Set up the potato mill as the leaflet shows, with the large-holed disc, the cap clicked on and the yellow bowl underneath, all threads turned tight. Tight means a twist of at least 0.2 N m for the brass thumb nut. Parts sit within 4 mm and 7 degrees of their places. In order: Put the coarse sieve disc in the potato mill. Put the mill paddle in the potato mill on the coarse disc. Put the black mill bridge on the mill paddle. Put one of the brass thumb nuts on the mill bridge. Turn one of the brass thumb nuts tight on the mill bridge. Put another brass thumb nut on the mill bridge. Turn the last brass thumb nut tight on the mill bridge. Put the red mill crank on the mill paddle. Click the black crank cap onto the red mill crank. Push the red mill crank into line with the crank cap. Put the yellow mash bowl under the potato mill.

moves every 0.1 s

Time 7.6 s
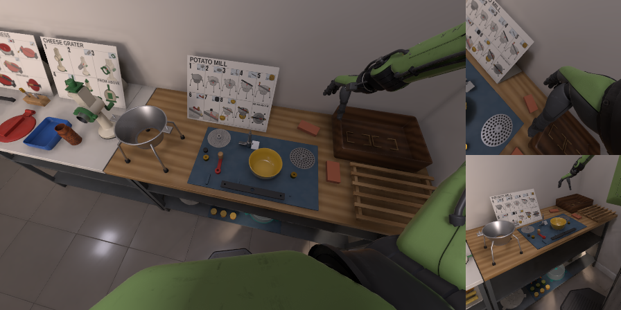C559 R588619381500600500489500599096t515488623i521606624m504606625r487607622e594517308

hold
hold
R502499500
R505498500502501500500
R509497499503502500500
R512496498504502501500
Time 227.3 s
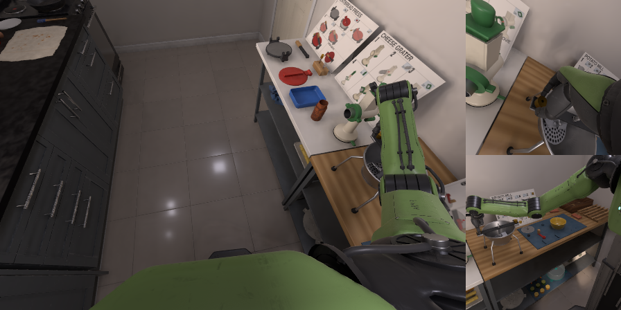C559 R637640365500600500600500504018t515524625i516568625m507545569r489542562e595600291

Rt484507500i515494500
Rt489509500i511492500
Rt497509499i503492499
Rt505510499i497490498
Rt508510499i493489498
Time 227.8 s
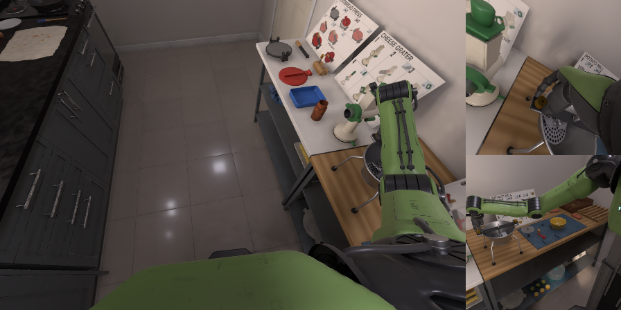C559 R637640365500600500600500504002t500535625i530558625m507545569r489542562e595600291

Rt509506500i495493498
Ri495494498
Rt509505499i495494497
Rt510506498i494494497
Rt511506498i494494497
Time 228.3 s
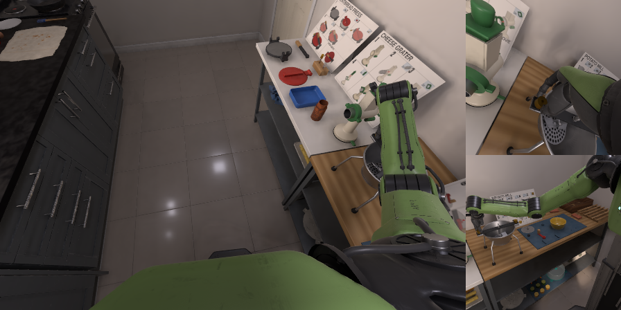C559 R637640365500600500600500504006t505532625i525561626m507545569r489542562e595600291

Rt512507498i494494497
Rt511508497i494493497
Rt511510497i495492497
hold
Rt504500500i497501500
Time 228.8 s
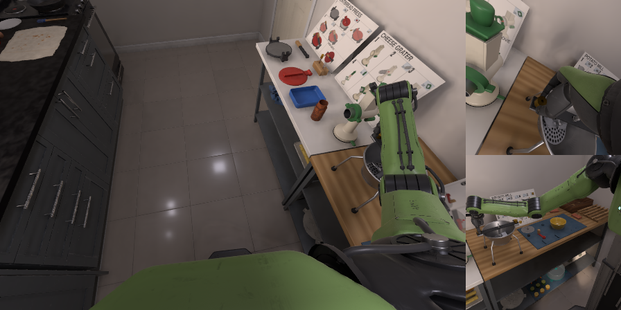C559 R637640365500600500600500504011t515528625i516564625m507545569r489542562e595600291

Rt503497500i499504500
Rt502496500i499505500
Rt497497500i503503500
Rt489500500i509500500
Rt484505500i514495500
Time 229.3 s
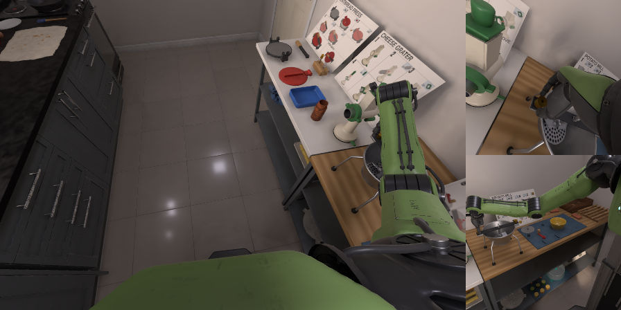C559 R637640365500600500600500504017t509525625i521568625m507545569r489542562e595600291

Rt485508500i513493500
Rt493509500i507492500
Rt502510499i499491499
Rt508511499i494489498
Rt510507500
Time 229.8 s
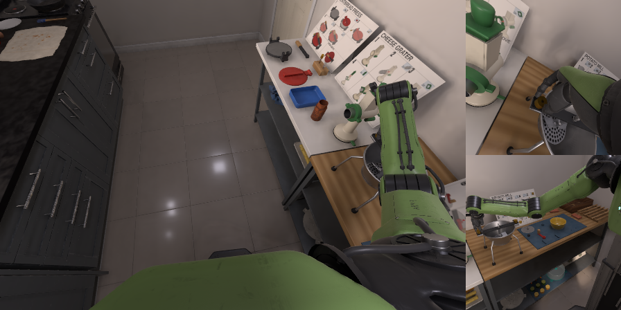C559 R637640365500600500600500504001t501535625i529558625m507545569r489542562e595600291

Rt509505500i496494498
Rt509505499i495494497
Rt510506499i495494497
Rt511506498i494494497
Rt511507498i493494497
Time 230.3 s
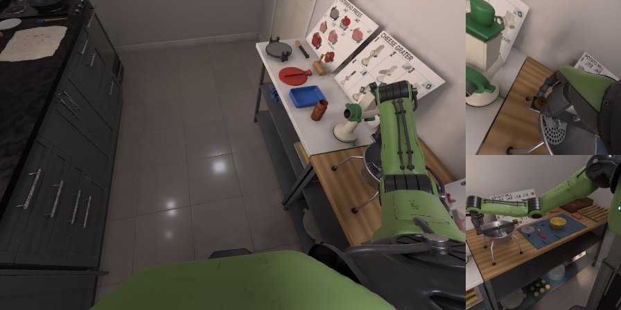C559 R637640365500600500600500504007t506531625i524561626m507545569r489542562e595600291

R499500500t512508497i493493497
Rt511509497i494492497
Rt509510497
Rt505500500i497500500
Rt503498500i498503500
